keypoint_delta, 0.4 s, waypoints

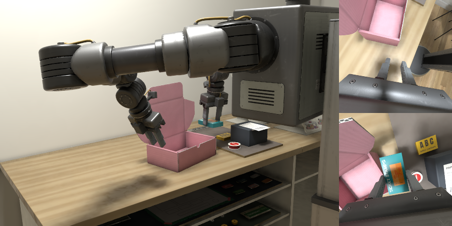R 166 365 1418, -9 98 15, 85 0 53, 54. L -48 353 1107, 34 87 37, 74 0 -67, 30. Base. Camera 492, -1 23 97, 100 3 0

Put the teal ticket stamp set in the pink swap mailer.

R430519435507500480474500506 L501499500500501499500501499 B500500500
